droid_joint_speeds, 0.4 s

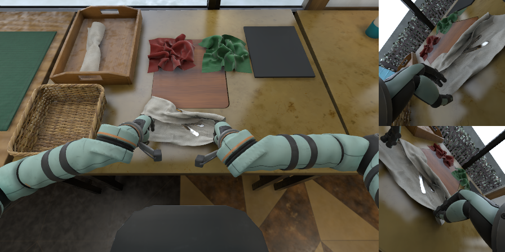R joints 50 41 -69 134 57 -125 132, 377 -85 31, 0 0 -100, 100 1 0, 0, tips 13 40 103, 20 38 104, 3 42 106. L joints 34 44 -51 134 46 -111 102, 399 124 29, 3 0 -100, -99 10 -3, 30, tips 11 -17 104, 19 -61 106, 4 -59 105. Torso joints 193. Base. Head 0 52. Camera 162 0 542, 46 0 -89, 0 -100 0

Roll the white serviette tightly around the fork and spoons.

[0.00, 0.00, 0.00, 0.00, 0.00, 0.00, 0.00, 1.00, 0.000, 0.000, 0.000, 0.000, 0.000, 0.000, 0.000, 0.000, 0.000, -0.01, -0.03, -0.06, -0.05, -0.11, 0.07, -0.03, 0.62, 0.002, -0.002, 0.001, 0.000, 0.003, -0.001, 0.000, 0.000, 0.000, 0.000, 0.000, 0.000, 0.000, 0.00, 0.00]
